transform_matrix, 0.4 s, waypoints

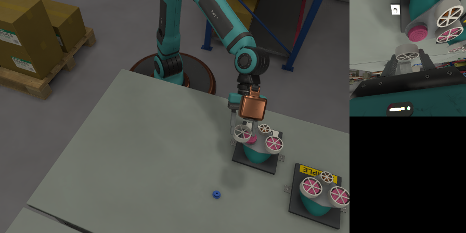R 720 331 124, 66 0 -75, -1 100 -1, 56. Camera 1244 164 884, -59 -6 -80, -11 99 0
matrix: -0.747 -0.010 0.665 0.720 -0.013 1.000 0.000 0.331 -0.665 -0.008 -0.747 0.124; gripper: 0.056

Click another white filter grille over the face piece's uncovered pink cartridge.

matrix: -0.748 -0.029 0.663 0.708 -0.022 1.000 0.019 0.364 -0.663 -0.001 -0.748 0.110; gripper: 0.046
